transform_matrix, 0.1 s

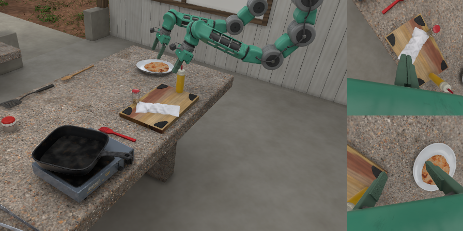R 557 -342 964, 33 -7 -94, 22 -96 15, 100. L 526 125 1042, 40 3 -91, 8 -100 0, 0. Base. Camera 790 1491 1706, -17 -82 -55, -98 16 7
right matrix: 0.917 0.216 0.334 0.557 0.254 -0.964 -0.074 -0.342 0.307 0.152 -0.940 0.964; gripper: 0.100
left matrix: 0.912 0.076 0.404 0.526 0.070 -0.997 0.029 0.125 0.405 0.001 -0.914 1.042; gripper: 0.000
base: 0.000 0.000 0.000

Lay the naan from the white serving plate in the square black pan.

right matrix: 0.936 0.029 0.351 0.553 0.075 -0.990 -0.116 -0.379 0.344 0.135 -0.929 0.939
left matrix: 0.912 0.076 0.404 0.526 0.070 -0.997 0.030 0.125 0.405 0.000 -0.914 1.043
